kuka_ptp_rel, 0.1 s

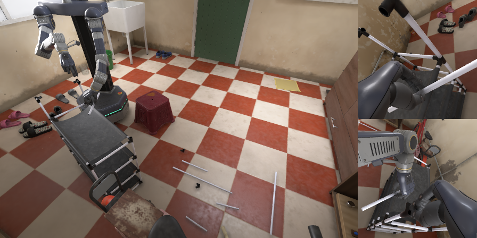R joints -23 68 -42 60 29 -80 22, 527 214 801, 0 0 -100, 78 63 0, 0, tips 15 40 124, 23 48 125, 6 49 125, -10 42 60, -21 41 54. L joints 23 55 -1 34 37 -94 -98, 587 306 615, 0 1 -100, -23 97 1, 7, tips 15 -33 125, 24 -54 126, 6 -55 125, -10 -43 56, -22 -41 51. Torso joints 379. Base. Camera 1538 1025 1392, -74 -7 -67, -11 99 1

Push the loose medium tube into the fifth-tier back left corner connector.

R: PTP_REL {A1 0.03, A2 -0.25, A3 -0.05, A4 -0.07, A5 -0.10, A6 0.29, A7 -0.03}
L: GRIP(0.0)
